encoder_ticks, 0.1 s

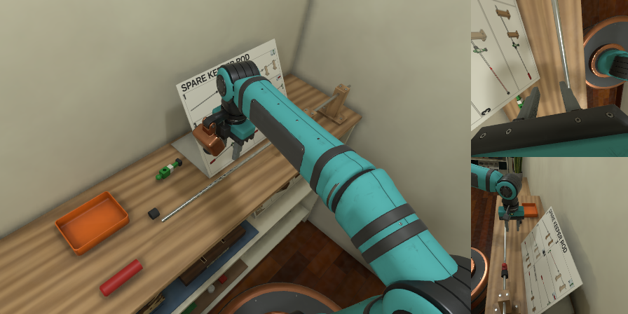R joints 18 -14 112 1 82 -108, 490 -139 150, 0 1 -100, -100 0 0, 40. Base. Camera 100 322 799, 41 -52 -75, -71 -70 10
2257,1889,3324,2056,2978,814,40,0,0,2048

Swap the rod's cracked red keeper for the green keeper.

2352,1903,3305,2048,2983,720,40,0,0,2048
